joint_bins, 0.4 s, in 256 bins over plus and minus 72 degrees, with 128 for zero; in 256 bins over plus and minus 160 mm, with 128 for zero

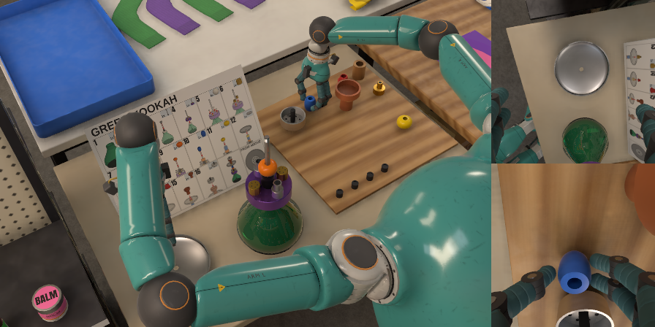R joints 112 55 -89 60 -72 73 25, 658 -214 40, 0 15 -99, -100 -5 -1, 34, tips 0 -27 146, 12 25 147, -12 25 147. L joints 131 103 -81 103 -70 103 10, 453 404 274, 1 0 -100, 93 -36 1, 126, tips 0 75 145, 12 -74 147, -12 -74 147. Torso joints 347. Base. Camera -228 661 1231, 53 -37 -76, -63 -78 -5

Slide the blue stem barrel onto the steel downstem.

128 128 128 128 128 128 128 25 128 131 127 128 126 128 128 124 128 128 128 128 128 128 128 128 255 128 128 128 128 128 128 128 128 128 128 128 128 128
